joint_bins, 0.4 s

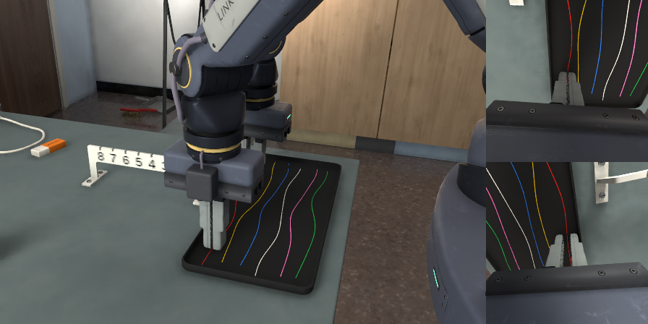R joints -12 42 9 100 -34 51 -41, 459 -78 866, 0 -1 -100, 100 -10 0, 11. L joints -7 40 11 102 -35 50 -53, 456 111 866, -1 0 -100, -100 6 1, 2. Torso joints 485. Base. Camera 287 592 1215, 24 -87 -43, -96 -28 2

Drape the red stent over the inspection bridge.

128 127 128 128 128 129 128 13 128 127 128 128 128 129 128 14 128 128 128 128
